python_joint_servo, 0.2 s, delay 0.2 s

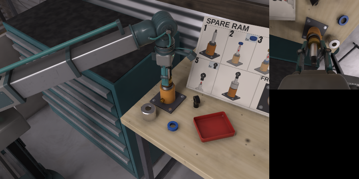R joints -54 100 185 185 0 -100 -149, 529 662 1007, 0 0 -100, 39 -92 0, 38. Torso joints 597. Base. Camera 960 117 1646, -54 47 -70, 74 66 -13
arm.servo_j([-0.944, 1.750, 0.185, 0.185, 0.002, -1.750, -2.593])
arm.gripper.move(0.038)
torso.move(0.597)
base.move(0.000, 0.000, 0.000)

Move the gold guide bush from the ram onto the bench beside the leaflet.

arm.servo_j([-0.944, 1.759, 0.186, 0.186, 0.002, -1.759, -2.593])
arm.gripper.move(0.000)
